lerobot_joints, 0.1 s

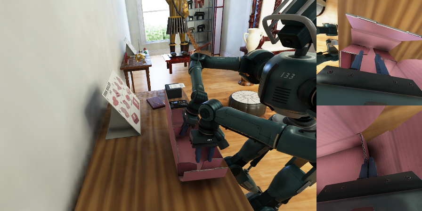R joints 98 25 -110 102 -111 72 -89, 511 -79 817, 40 -5 -91, -13 -99 0, 2. L joints 93 40 -91 97 -91 88 -36, 494 168 872, 8 -1 -100, 100 -5 8, 35. Torso joints 288. Base. Camera 702 646 1379, -10 -88 -47, -98 16 -8
{"right_j1.pos": 97.7, "right_j2.pos": 24.5, "right_j3.pos": -109.5, "right_j4.pos": 102.1, "right_j5.pos": -111.4, "right_j6.pos": 71.6, "right_j7.pos": -88.7, "right_grip.pos": 2, "left_j1.pos": 92.6, "left_j2.pos": 39.8, "left_j3.pos": -90.7, "left_j4.pos": 97.2, "left_j5.pos": -91.3, "left_j6.pos": 88.0, "left_j7.pos": -35.6, "left_grip.pos": 32, "t1.pos": 288.2, "forward.pos": 0.0, "left.pos": 0.0, "turn_left.pos": 0.0}

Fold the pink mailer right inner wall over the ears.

{"right_j1.pos": 97.7, "right_j2.pos": 24.6, "right_j3.pos": -109.6, "right_j4.pos": 102.4, "right_j5.pos": -111.9, "right_j6.pos": 71.5, "right_j7.pos": -88.3, "right_grip.pos": 0, "left_j1.pos": 91.4, "left_j2.pos": 38.5, "left_j3.pos": -91.4, "left_j4.pos": 94.4, "left_j5.pos": -92.7, "left_j6.pos": 86.6, "left_j7.pos": -37.4, "left_grip.pos": 32, "t1.pos": 287.9, "forward.pos": 0.0, "left.pos": 0.0, "turn_left.pos": 0.0}
